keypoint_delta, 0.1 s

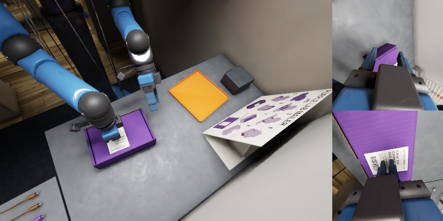R -151 583 189, 1 100 -2, 44 -2 -90, 12. L -3 519 300, 28 77 -57, -7 -58 -81, 60. Base. Camera 678, 7 88 46, 100 -8 0

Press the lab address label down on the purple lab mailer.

R501508499500500501500500501 L532493497488520510500506518 B500500500
